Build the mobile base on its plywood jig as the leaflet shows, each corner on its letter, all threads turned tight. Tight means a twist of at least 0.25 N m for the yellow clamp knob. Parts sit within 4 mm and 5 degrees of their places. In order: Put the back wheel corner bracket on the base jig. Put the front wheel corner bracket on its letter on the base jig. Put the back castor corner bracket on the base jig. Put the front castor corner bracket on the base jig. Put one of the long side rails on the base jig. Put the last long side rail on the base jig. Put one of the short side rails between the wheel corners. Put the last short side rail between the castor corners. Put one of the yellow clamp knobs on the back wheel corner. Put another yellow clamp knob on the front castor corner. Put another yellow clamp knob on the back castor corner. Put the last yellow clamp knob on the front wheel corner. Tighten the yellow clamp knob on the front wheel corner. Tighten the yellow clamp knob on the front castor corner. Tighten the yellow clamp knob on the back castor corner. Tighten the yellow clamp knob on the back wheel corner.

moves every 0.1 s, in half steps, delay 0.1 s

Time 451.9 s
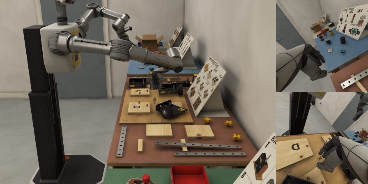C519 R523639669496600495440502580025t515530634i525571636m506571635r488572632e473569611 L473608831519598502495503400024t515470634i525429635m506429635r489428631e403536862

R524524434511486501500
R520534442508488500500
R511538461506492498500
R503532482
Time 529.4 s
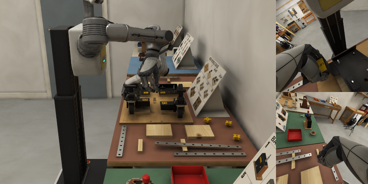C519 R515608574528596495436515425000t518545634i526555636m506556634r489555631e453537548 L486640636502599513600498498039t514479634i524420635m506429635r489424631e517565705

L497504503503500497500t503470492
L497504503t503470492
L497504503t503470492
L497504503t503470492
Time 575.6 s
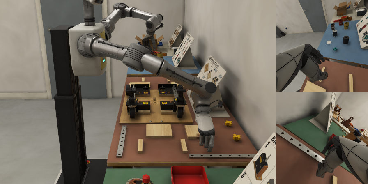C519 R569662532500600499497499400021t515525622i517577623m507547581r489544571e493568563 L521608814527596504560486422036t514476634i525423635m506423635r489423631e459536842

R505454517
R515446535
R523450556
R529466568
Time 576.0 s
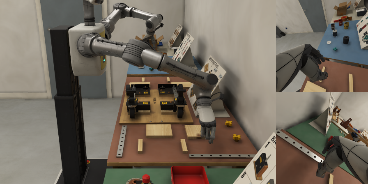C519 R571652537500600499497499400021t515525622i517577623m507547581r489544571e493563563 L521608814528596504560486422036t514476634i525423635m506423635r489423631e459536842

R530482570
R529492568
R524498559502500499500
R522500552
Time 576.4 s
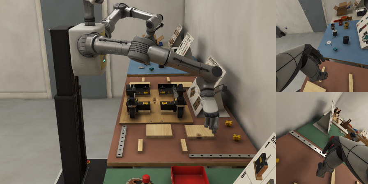C519 R578649551500600499497499400021t515525622i517577623m507547581r489544571e499561568 L521608814527596504560486422036t514476634i525423635m506423635r489423631e459536842

R521500548
R519502549
R519506549
R518512545
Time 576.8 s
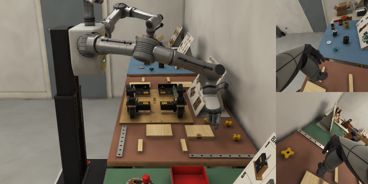C519 R583650562500600500497500400021t515525622i517577623m507547581r489544571e505563575 L521608814527596504560486422036t514476634i525423635m506423635r489423631e459536842

R514518533
R506522521
R500514508
R499504502
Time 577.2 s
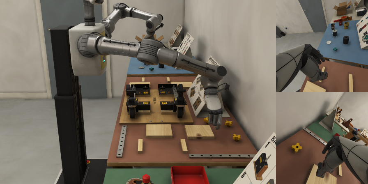C519 R585654567500600500497500400021t515525622i517577623m507547581r489544571e508566579 L521608814527596504560486422036t514476634i525423635m506423635r489423631e458536842

hold
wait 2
B500496500
R498498499 B500485500
B500469500
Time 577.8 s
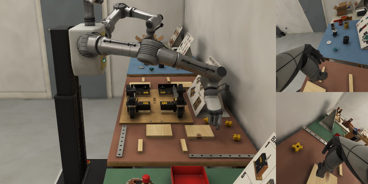C519 R585654567500600500497500400021t515525622i517577623m507547581r489544571e508566578 L521608814527596504560486422036t514476634i525423635m506423635r489423631e458536842

B500455501
B499445500
B499441500
B500443500
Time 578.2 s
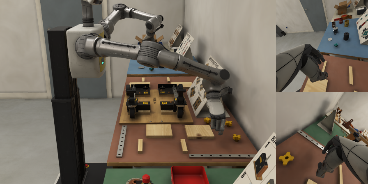C519 R585655547500600500497500400021t515525622i517577623m507547581r489544571e507566555 L520608794527596504560486421036t514476634i525423635m506423635r489423631e458536819

R498494507500500500500 B500450501
B500462500
B500478500
hold
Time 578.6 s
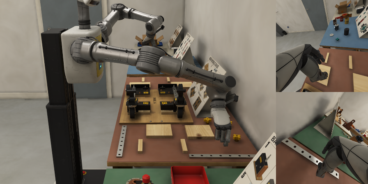C519 R585655529500600501497501400021t515525622i517577623m507547581r489544571e507566541 L519607776527596504561486422036t514476634i525423635m506423635r489423631e457536805

hold
hold
hold
hold
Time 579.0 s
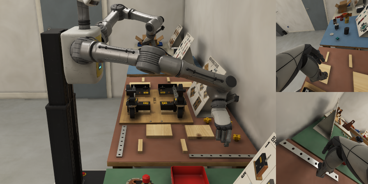C519 R585654529500600500497500400021t515525622i517577623m507547581r489544571e507566539 L519608776527596504561486422036t514476634i525423635m506423635r489423631e457536803

hold
hold
hold
hold
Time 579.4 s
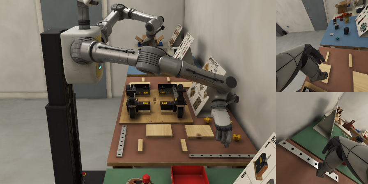C519 R585654528500600500497500400021t515525622i517577623m507547581r489544571e507566539 L519608775527596504560486422036t514476634i525423635m506423635r489423631e457536803

R496512501
R496526501
R496536501
R499534502
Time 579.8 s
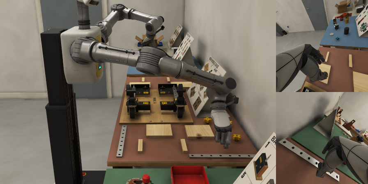C519 R585657528500600500497500400021t515525622i517577623m507547581r489544571e508567540 L519608775527596504560486422036t514476634i525423635m506423635r489423631e457536803

R497522503
hold
hold
hold
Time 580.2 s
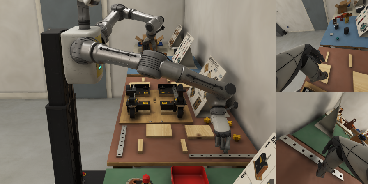C519 R585662529500600500497500400021t515525622i517577623m507547581r489544571e508570541 L519608775527596504560486422036t514476634i525423635m506423635r489423631e457536803

R498498499
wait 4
R498498499
hold
R498498499
hold
hold
R498506499500502500500
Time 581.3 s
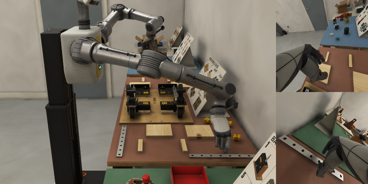C519 R584662528500600500497500400021t515525622i517577623m507547581r489544571e508570541 L519608775527596504560486422036t514476634i525423635m506423635r489423631e457536803

R498516499
R498526499
R498530501
R498526499
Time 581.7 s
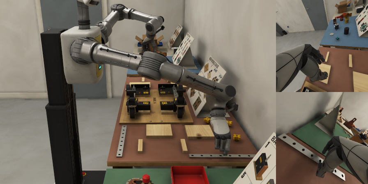C519 R584665528500600500497500400021t515525622i517577623m507547581r489544571e509573542 L519608775527596504560486422036t514476634i525423635m506423635r489423631e457536803

R496520499
R496510499
hold
R498498501
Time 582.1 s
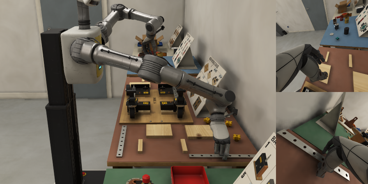C519 R584670528500600500496500400021t515525622i517577623m507547581r489544571e509576543 L519608775527596504560486422036t514476634i525423635m506423635r489423631e457536803

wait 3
Rt500503500i500497500
Rt501505500i501495500
hold
Rt501505500i501495500
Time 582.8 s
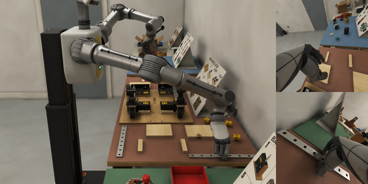C519 R584670528500600500496500400016t516528622i518573623m507547581r489544571e509576543 L519608775527596504560486422036t514476634i525423635m506423635r489423631e457536803

Rt501505500i500496500
Ri500496500
Rt501505500i500495500
Rt500503499i500496499m500500499
Rt500504499i500496498m500500498r500500498
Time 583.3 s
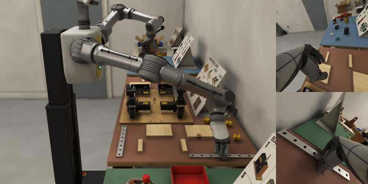C519 R584669528500600500496500400009t517533622i518569624m507547580r489544571e509576543 L519608775527596504560486422036t514476634i525423635m506423635r489423631e457536803

Rt500506498i501494497m500500497r500500497
R498498499i501494498m500500497
R498494499i501495499
R498488499r500500499
R498482499
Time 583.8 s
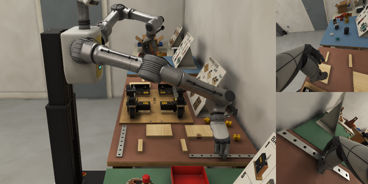C519 R584669528500600500496500400008t517533622i518568623m507547577r489544569e509576543 L519608775527596504561486422036t514476634i525423635m506423635r489423631e457536803

R498478501t501508498i501494498m500500498r500501498
R498478501t500505499i500495498
R498478501t500505499i501495498
R498482499t500498502i500501502m500500505r500499505
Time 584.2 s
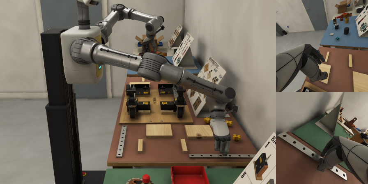C519 R584666528500600500497500400000t518540620i519562622m507547575r489544567e509573542 L519608775527596504560486422036t514476634i525423635m506423635r489423631e457536803

R498488499t500501502i500499503
Rt500501502
R498496501t501504501i500496501
Rt501505500i500495499
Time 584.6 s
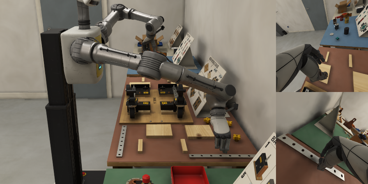C519 R584663528500600500496500400000t518542622i519561624m507547580r489543572e509572541 L519608775527596504561486422036t514476634i525423635m506423635r489423631e457536803

R498496499t499496500i499503500
R498490499t499491500i499508499
R499486498t498488500i499511500
R498488501t498488500i499511500
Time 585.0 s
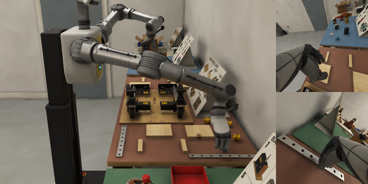C519 R584662528500600500496500400000t518540623i519562624m507547580r489543572e508571541 L519608775527596504560486422036t514476634i525423635m506423635r489423631e457536803

Rt498488500i498511500
hold
Ri499504500
hold
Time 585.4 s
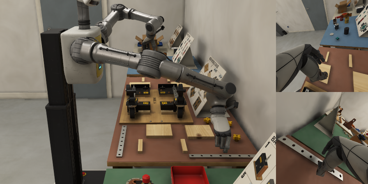C519 R584661528500600500497500400019t516526623i517575624m507547580r489543572e508570541 L519608775527596504560486422036t514476634i525423635m506423635r489423631e457536803

hold
hold
R498510499
R499522498
R500532500
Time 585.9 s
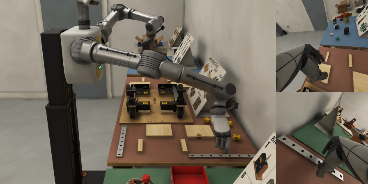C519 R584663528500600500496500400021t515524623i517576624m507547580r489543572e508571541 L519608775527596504560486422036t514476634i525423635m506423635r489423631e457536803

R498534501
R498530501
R496524499
R498512499
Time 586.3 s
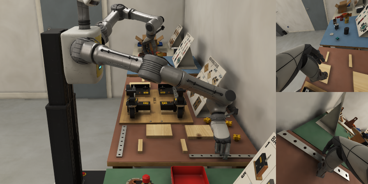C519 R585670528500600500496500400021t515524623i517576624m507547580r489543572e510576543 L519608775527596504560486422036t514476634i525423635m506423635r489423631e457536803

R498504499
hold
Ri500501500
hold
Rt500501500
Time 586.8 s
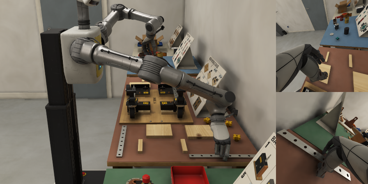C519 R585670528500600500496500400021t515525622i517576623m507547580r489543572e510577544 L519608775527596504560486422036t514476634i525423635m506423635r489423631e457536803

Ri500501501
hold
Rt500502500i500500501
Rt501505500i500496501
hold
R498502501t501505500i501496501
Rt501505500i501495500
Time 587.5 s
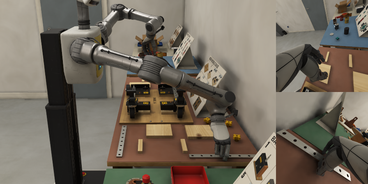C519 R585670528500600500496500400015t516529622i517574623m507547580r489543572e510577544 L519608775528596504560486422036t514476634i525423635m506423635r489423631e457536803

Rt500500499
Rt500499500i500495500
Ri500496501
Ri500496501
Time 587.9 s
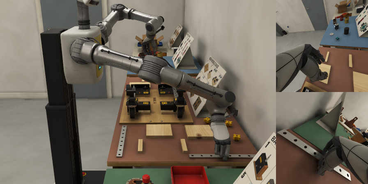C519 R585670528500600500496500400013t516529622i518570623m507547580r489543572e510577544 L519608775527596504560486422036t514476634i525423635m506423635r489423631e457536803

Ri500496501
Rt500504499i500497499
Rt501512497i502490496m500500497r500500497
Rt501519494i503483492
Rt502519493i504482491m500500496r500500497
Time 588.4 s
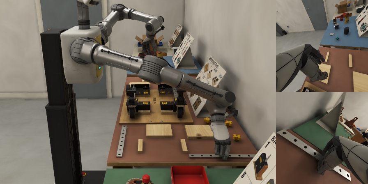C519 R585670528500600500496500400009t517532622i518568623m507547578r489543569e510577544 L519608775527596504560486422036t514476634i525423635m506423635r489423631e457536803

Rt502519494i504481491m500500497r500500497
R498496501t501519494m500500497r500500497
R498490501t501519494m500500497r500500497
R498484501t501519494m500500497r500501497
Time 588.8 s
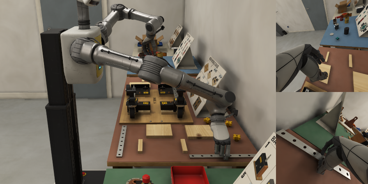C519 R585670528500600500496500400009t517532622i522567623m507547574r489543566e510577544 L519608775527596504560486422036t514476634i525423635m506423635r489423631e457536803

R498478499t502519493m500500497r500501497
R498476499t502519492m500500497r500501497
R498474499t502519492m500500497r500501497
R496474501t502519492m500501497
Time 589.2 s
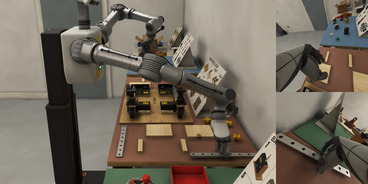C519 R585667528500600500496500400008t517533623i523566623m507547571r489545563e509575542 L519608775527596504561486422036t514476634i525423635m506423635r489423631e457536803

R496478501
R498484501t503519492r500502499
hold
hold
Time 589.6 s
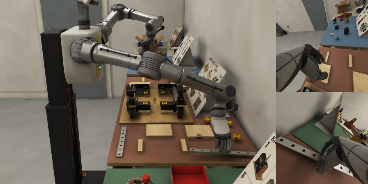C519 R585664528500600500497500400008t517533623i523566624m507548568r489546561e509572541 L519608775527596504561486422036t514476634i525423635m506423635r489423631e457536803

hold
hold
R492494500
R487494504
R478494509
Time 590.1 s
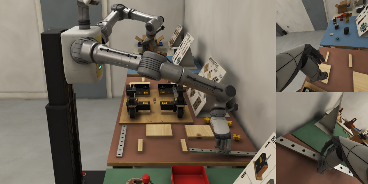C519 R584664528500600500496500400008t517533623i523566624m507548568r489547560e509572541 L519608775527596504560486422036t514476634i525423635m506423635r489423631e457536803

R471494513
R462494514
R460496514t505519492m500501499
R460496514t505519492
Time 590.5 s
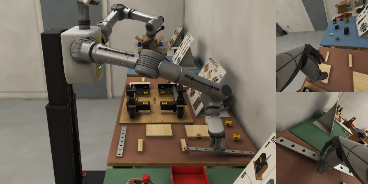C519 R578664531500600500497500400008t517533622i523566624m507548568r489547560e506569538 L519608775527596504561486422036t514476634i525423635m506423635r489423631e457536803

R461496516t505519492i499482490
R461496516t506519492
R461496516t506519492
R460494514t506519492i504482490
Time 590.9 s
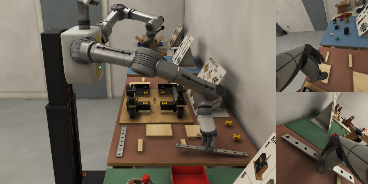C519 R570664534501600500497500400009t517533622i518567624m507549567r489547560e502566533 L519608775527596504561486422036t514476634i525423635m506423635r489423631e457536803

R460494514t506519492
R461496516t506519492
R463496515t506519492
R463496515t506521492i502479489
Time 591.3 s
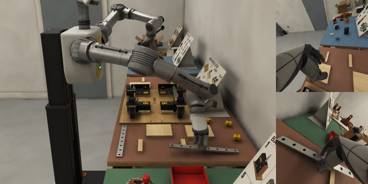C519 R563664537501600500497500400009t517533622i520567624m507549567r489547560e500564531 L519608775527596504561486422036t514476634i525423635m506423635r489423631e457536803

R465496515t506521492
R470496511t506521492
R479496506t506521492
R489496503t506521491
